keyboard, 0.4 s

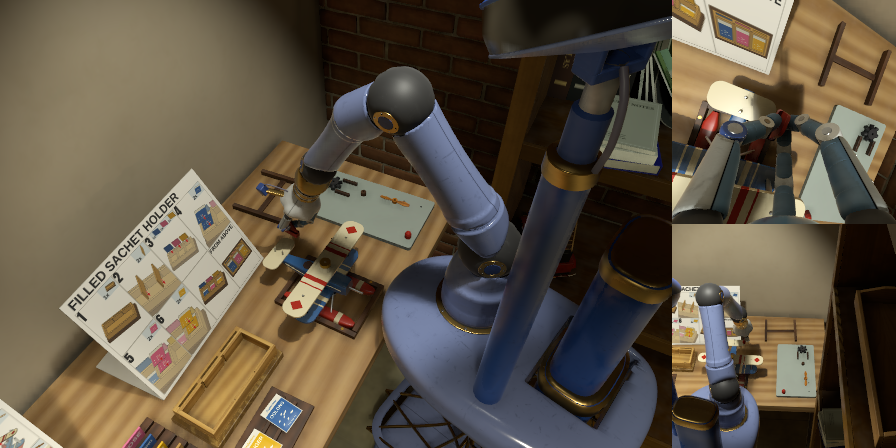R -152 929 858, -34 91 24, 57 -1 82, 2, tips 0 -12 147, 6 4 146, -6 4 146. Base. Camera 1075, -3 74 67, 100 5 0

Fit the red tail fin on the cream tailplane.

> a29 f2 s36 q5 x2
